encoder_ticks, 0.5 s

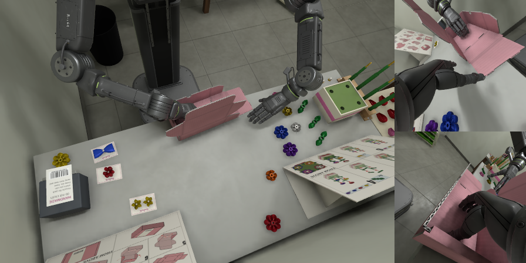R joints 42 31 -64 92 78 -61 -49, 445 -34 794, 0 1 -100, -6 100 1, 62, tips 13 0 104, 18 76 105, 3 75 105, -11 77 102, -23 77 91. L joints 62 51 -81 72 115 -59 -77, 531 257 827, 1 0 -100, -12 99 0, 68, tips 59 -27 97, 20 -108 94, 3 -108 101, -12 -101 98, -25 -89 85. Torso joints 732. Base. Camera 794 -175 1584, -32 19 -93, 34 94 7
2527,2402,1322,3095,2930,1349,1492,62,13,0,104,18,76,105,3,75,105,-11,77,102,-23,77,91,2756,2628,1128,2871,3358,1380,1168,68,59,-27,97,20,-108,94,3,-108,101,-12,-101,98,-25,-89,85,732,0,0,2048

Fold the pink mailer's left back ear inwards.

2519,2399,1321,3079,2936,1357,1475,60,12,3,105,18,75,105,3,76,105,-11,77,102,-23,78,91,2757,2624,1127,2867,3357,1380,1169,26,48,-86,63,22,-120,82,4,-129,86,-14,-122,82,-33,-103,72,731,0,0,2048
